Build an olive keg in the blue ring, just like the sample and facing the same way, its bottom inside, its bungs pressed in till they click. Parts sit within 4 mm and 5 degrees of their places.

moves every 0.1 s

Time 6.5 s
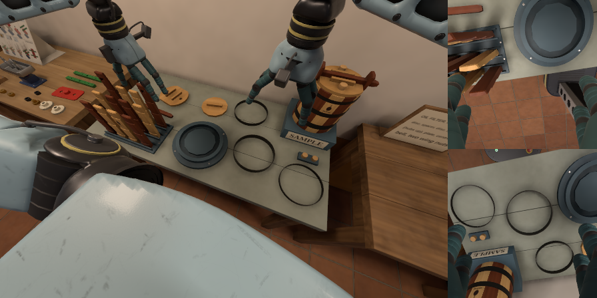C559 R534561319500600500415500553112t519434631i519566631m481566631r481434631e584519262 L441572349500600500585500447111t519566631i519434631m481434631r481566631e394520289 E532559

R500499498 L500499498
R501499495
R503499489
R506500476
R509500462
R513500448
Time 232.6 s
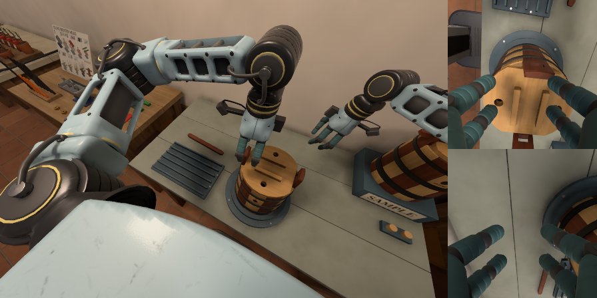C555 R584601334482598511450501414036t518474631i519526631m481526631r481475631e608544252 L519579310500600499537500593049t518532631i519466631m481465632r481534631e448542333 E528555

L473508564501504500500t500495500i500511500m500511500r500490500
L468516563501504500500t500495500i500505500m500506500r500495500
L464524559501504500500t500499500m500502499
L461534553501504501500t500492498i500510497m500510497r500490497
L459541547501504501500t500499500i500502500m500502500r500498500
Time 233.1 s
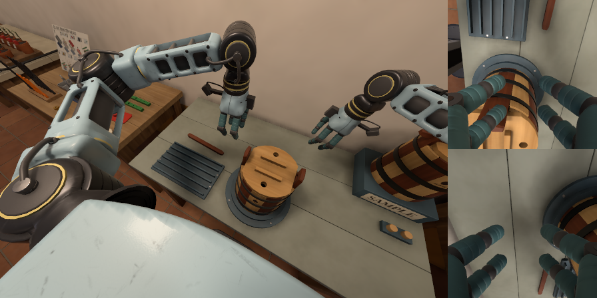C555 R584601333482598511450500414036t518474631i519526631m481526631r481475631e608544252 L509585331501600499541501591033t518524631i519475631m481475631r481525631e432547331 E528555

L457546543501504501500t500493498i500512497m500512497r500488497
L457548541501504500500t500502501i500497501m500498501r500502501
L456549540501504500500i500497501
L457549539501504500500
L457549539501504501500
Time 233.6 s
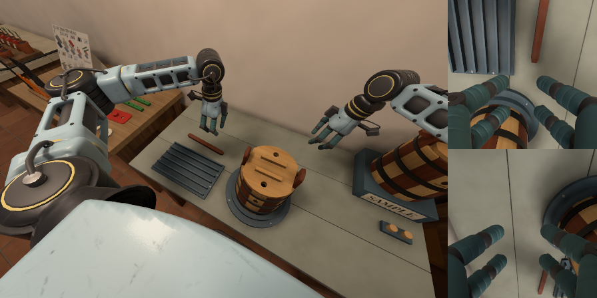C555 R584601334482598511450500414036t518474631i519526631m481526631r481475631e609544252 L491604350500600499546501589028t518522631i519478631m481478631r481522631e419553325 E528555

L457549539501504501500
L457549539501504501500
L457549539502504500500
L457549539502504500500e495507496
L457548539502504500500
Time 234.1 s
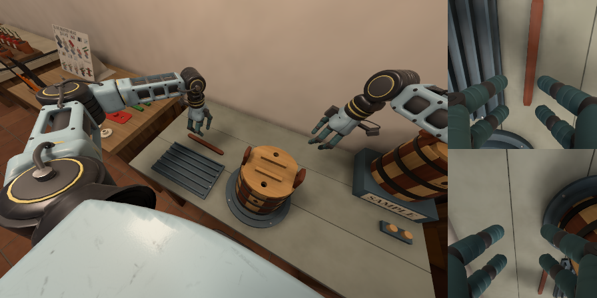C555 R584601334482598511450501414036t518474631i519526631m481526631r481475631e609544252 L475623365500600499551501586029t518523631i519477631m481477631r481522631e413557321 E528555

L458547538501504500500
L461544536501504500500
L469536529
L478526521
L487515512
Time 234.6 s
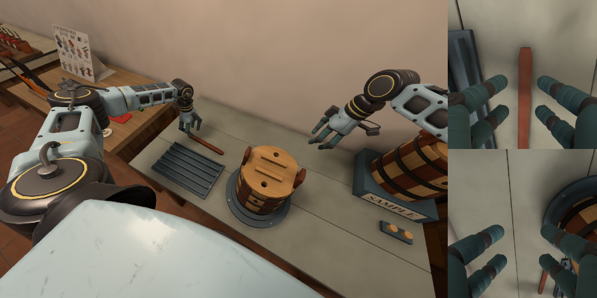C555 R584601333482598511450501414036t518474631i519526631m481526631r481475631e609544252 L461639379500600499555501584029t518523631i519477631m481477631r481523631e415560322 E528555

hold
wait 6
L501498499
hold
hold
L501504499500501500500
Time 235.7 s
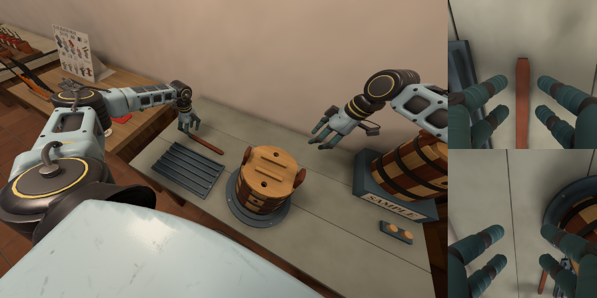C555 R584601334482598511450500413036t518474631i519526631m481526631r481475631e609544252 L459641380500600500555500584029t518523631i519477631m481477631r481522631e416561322 E528555

L502511498
L502520498
L502526499501501501500
L501526499
L501522499t500495500i500506500m500505500r500495500
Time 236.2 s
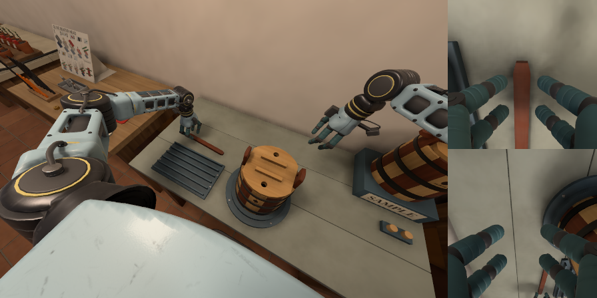C555 R584601334482598511450500414036t518474631i519526631m481526631r481475631e609544252 L460648380499600500556500583029t518523631i519477631m481477631r481523631e418564323 E528555

L500517498
L500512498t500495500m500505500r500495500
L500507499t500495500i500506500m500505500r500495500
Lt500497500i500502500m500503500r500498500
Lt500486494i500522490m500521491r500479491
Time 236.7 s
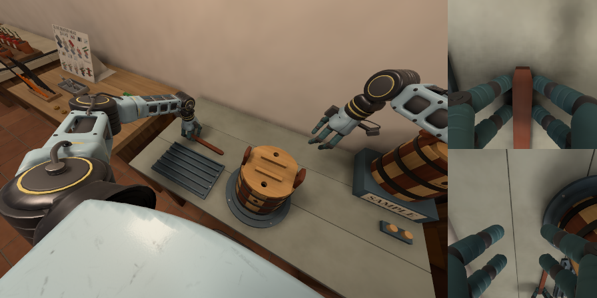C555 R584601334482598511450501414036t518474631i519526631m481526631r481475631e609544252 L460653381499600500556500583017t518517631i519483632m481483631r481517631e420566323 E528555

L500499498t500474486i500539475m500538476r500462476
L500493499t500471482i500543468m500542469r500458469
L500484498t500474485i500541471m500540472r500461473
L501470496m500539473r500462474
L502459490i500541470m500540471r500462472
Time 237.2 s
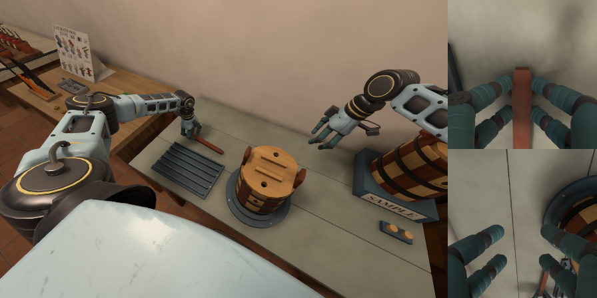C555 R584601333482598511450500413036t518474631i519526631m481526631r481475631e609544252 L460650380499600501556500583013t518514630i519485631m481485631r481514630e418565323 E528555

L507450479500499499500t501474485i500542469m500541470r500461472
L510445466500498499500
L512443456499497500500
L513442451499496500500i500542468r500460471
L513442449
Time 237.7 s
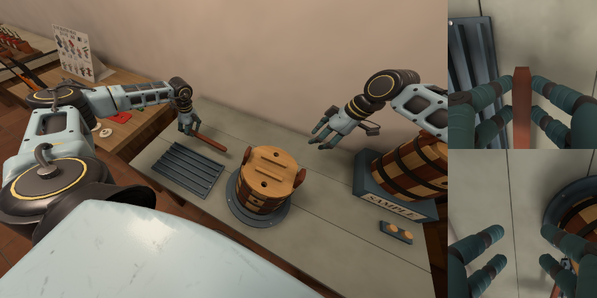C555 R584601333482598511450500413036t518474631i519526631m481526631r481475631e609544252 L463632371500600501554499584013t519514630i519485631m481485631r481514630e408557318 E528555

L514442449499497500500
L514442449499497500500
L514443449499496500500
L513444451
L512448453499497500500
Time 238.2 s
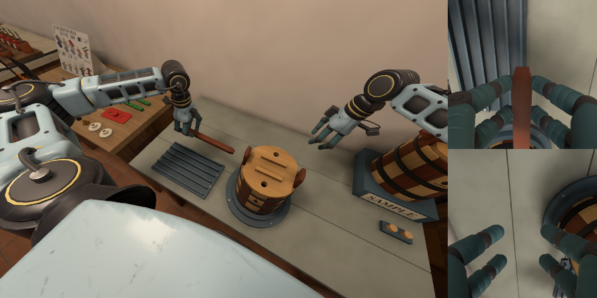C555 R584601334482598511450500413036t518474631i519526631m481526631r481475631e609544252 L469608350500600502550499587013t519514630i519485631m481485631r481514630e401552312 E528555

L510458462
L507469472498498500500
L504481483
hold
hold
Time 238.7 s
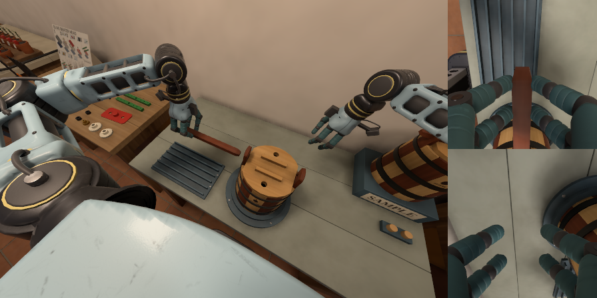C555 R584601334482598511450500413036t518474631i519526631m481526631r481475631e609544252 L471596340500600501548500588013t519514630i519485631m481485631r481514630e400550311 E528555

L501498498500500500500
hold
Lt499474485m500541469
L501499498
L503499497
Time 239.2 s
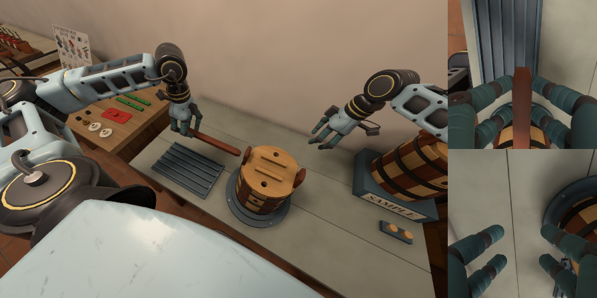C555 R584601334482598511450500413036t518474631i519526631m481526631r481475631e609544252 L471596339500600500548500588013t518514630i519485631m481485630r481514630e401550311 E528555

L506499496
L508499495t501473484i500543467m500542468r500460470
L509499494
L510499494
L509499494i500543466m500542467r500459469
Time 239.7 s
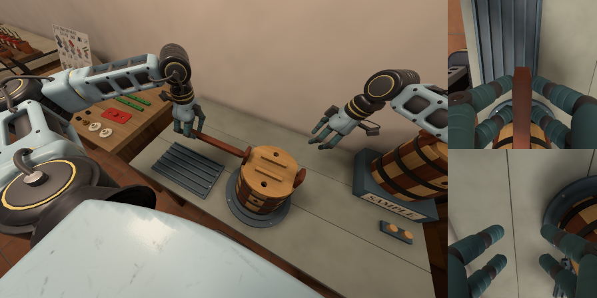C555 R584601334482598511450500414036t518474631i519526631m481526631r481475631e609544252 L474596338500600501548500588013t519514630i519485631m481485630r481514630e402550313 E528555

L509499494e506498507
L509499494e506498507
L509499494t500472484m500543467e505498506
L508500494e506499506
hold
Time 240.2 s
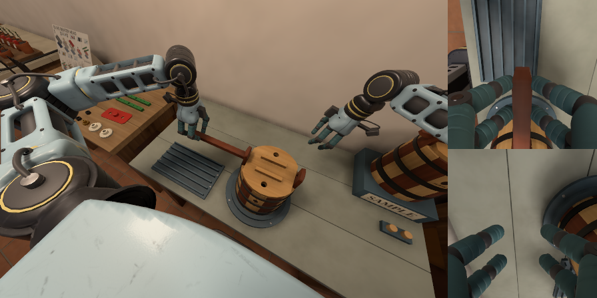C555 R584601334482598511450500413036t518474631i519526631m481526631r481475631e609544252 L478596336500600501548500588013t519514630i519485631m481485630r481514630e404550315 E528555

hold
hold
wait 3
L507499496
L513499492
L522498487
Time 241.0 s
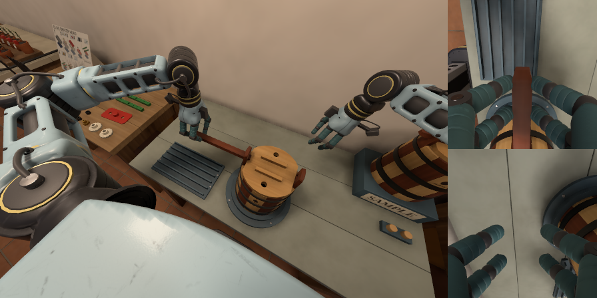C555 R584601334482598511450500414036t518474631i519526631m481526631r481475631e609544252 L480596335500600500548500588013t518514630i519485631m481485630r481514630e406550316 E528555

L528498483
L532498481t500473485m500542467
L534499480
L535500480
L535500480
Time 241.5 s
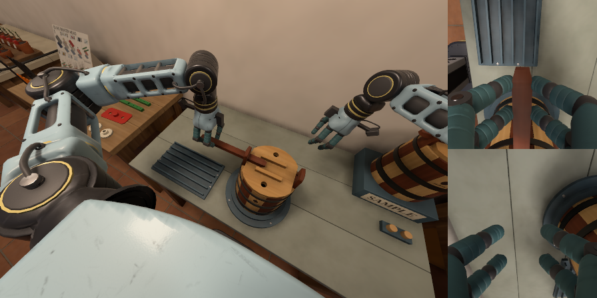C555 R584601334482598511450500414036t518474631i519526631m481526631r481475631e608544252 L490596329499600501548500588013t518514630i519485631m481485630r481514630e416550324 E528555

L535500480
L534499480
L534499480e536498515
L532499481
L527500484
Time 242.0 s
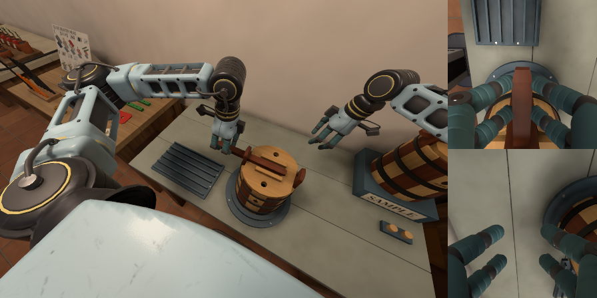C555 R584601334482598511450501414036t518474631i519526631m481526631r481475631e608544252 L504595321499600501548500588013t518514630i519485631m481485630r481514630e430550330 E528555

L521500487
L515500490
L511499492
L507499495
hold
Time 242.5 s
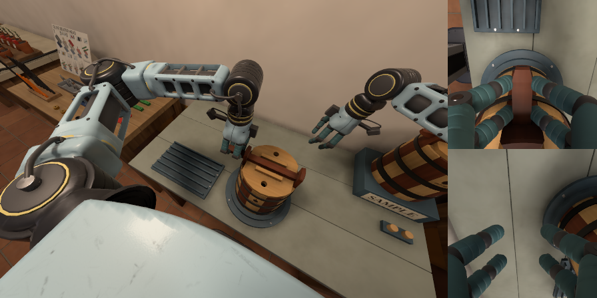C555 R584600334482598511450501413036t518474631i519526631m481526631r481475631e608544252 L511595318499600501548500588013t518514630i519485631m481485630r481514630e437549332 E528555

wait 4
L499500499
L498500499
hold
hold
hold
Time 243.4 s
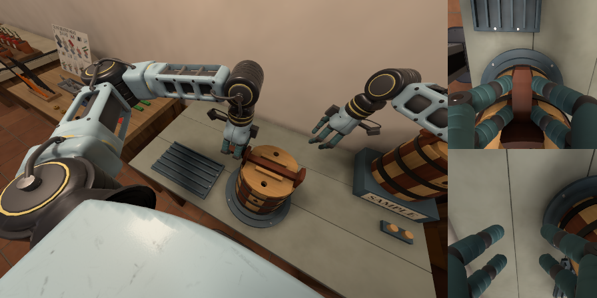C555 R584600334482598511450500413036t518474631i519526631m481526631r481475631e608544252 L511595318500600500548500588013t518514630i519485631m481485630r481514630e437550332 E528555

hold
L500500499t500486494i500526487m500525487r500476488
Lt500499500i500499500m500499500r500499500
Lt500502500i500498500m500498500r500502500
Lt500504500i500496500m500496500r500504500
hold
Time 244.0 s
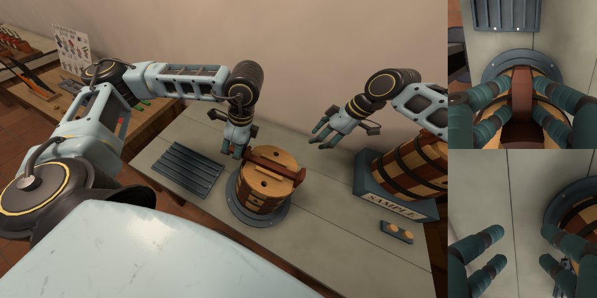C555 R584600334482598511450500414036t518474631i519526631m481526631r481475631e608544252 L511595318500600500548500588020t518518630i519481631m481481631r481518631e437550332 E528555

hold
Li500498500m500498500r500502500
Lt500502500i500498500m500498500r500502500
L496499501t500502501i500498500r500502500
L490499504t500502501r500502500
L481500509i500499500
L471500514m500499500
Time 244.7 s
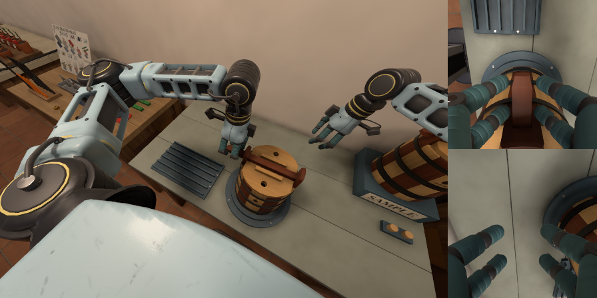C555 R584600334482598511450500413036t518474631i519526631m481526631r481475631e608544252 L509595319500600500548500588026t518521631i519479631m481479631r481521631e434550331 E528555

L465501519
L464500522
L474500523
L491500522
L506500515
